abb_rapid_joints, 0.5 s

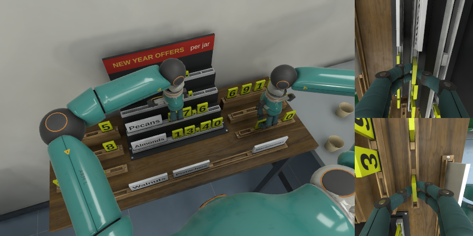R joints 94 94 -66 125 -83 83 55, 415 -300 65, -1 0 -100, -100 0 1, 5, tips 0 -10 146, 12 11 147, -12 12 147. L joints 125 45 -80 96 -83 86 79, 511 18 134, 12 0 -99, 99 0 12, 3, tips 0 11 145, 12 -8 146, -12 -9 146. Torso joints 387. Base. Camera 56 124 803, 54 -14 -83, -31 -95 -4
T_ROB_R: MoveAbsJ [93.6,93.6,-66.3,125.0,-83.0,82.8,55.0], vmax, fine, tool0;
T_ROB_R: g_MoveTo 5.1;
T_ROB_R: Set_thumb [0.0,-10.3,146.3];
T_ROB_R: Set_index [11.5,11.4,147.2];
T_ROB_R: Set_middle [-11.5,12.3,146.7];
T_ROB_L: MoveAbsJ [125.0,45.4,-80.4,96.4,-83.0,86.5,78.5], vmax, fine, tool0;
T_ROB_L: g_MoveTo 2.8;
T_ROB_L: Set_thumb [0.0,11.1,144.9];
T_ROB_L: Set_index [11.5,-8.4,146.3];
T_ROB_L: Set_middle [-11.5,-9.2,146.2];
Set_torso [386.7];
Set_base [0.0,0.0,0.0];

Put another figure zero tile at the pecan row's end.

T_ROB_R: MoveAbsJ [93.5,93.4,-66.3,124.9,-83.1,82.8,55.0], vmax, fine, tool0;
T_ROB_R: g_MoveTo 0.0;
T_ROB_R: Set_thumb [0.0,5.5,138.3];
T_ROB_R: Set_index [11.5,-0.9,142.1];
T_ROB_R: Set_middle [-11.5,1.4,142.1];
T_ROB_L: MoveAbsJ [124.7,46.4,-81.4,101.0,-88.5,83.8,82.5], vmax, fine, tool0;
T_ROB_L: g_MoveTo 0.0;
T_ROB_L: Set_thumb [0.0,-2.5,138.5];
T_ROB_L: Set_index [11.5,2.7,141.7];
T_ROB_L: Set_middle [-11.5,0.2,141.8];
Set_base [-0.2,0.1,0.0];
